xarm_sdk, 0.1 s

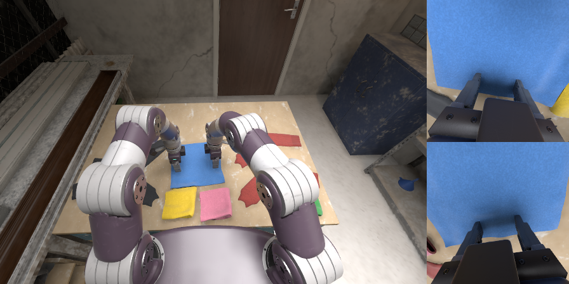R 504 -6 836, 0 0 -100, 99 11 0, 66. L 484 173 836, -1 1 -100, -99 -13 0, 66. Base. Head 0 52. Camera 17 0 1599, 62 0 -79, 0 -100 0
right.set_servo_cartesian([504.3, -6.1, 835.6, -179.8, 0.0, 96.6])
right.set_gripper_position(594)
left.set_servo_cartesian([483.9, 172.8, 835.6, 179.8, 0.7, -82.3])
left.set_gripper_position(600)
base.move(0.0, 0.0, 0.0)
head.move(0.0, 51.9)

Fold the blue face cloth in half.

right.set_servo_cartesian([504.1, -6.5, 832.8, -179.4, 0.0, 96.6])
left.set_servo_cartesian([483.7, 173.1, 831.9, 179.5, 0.7, -82.4])
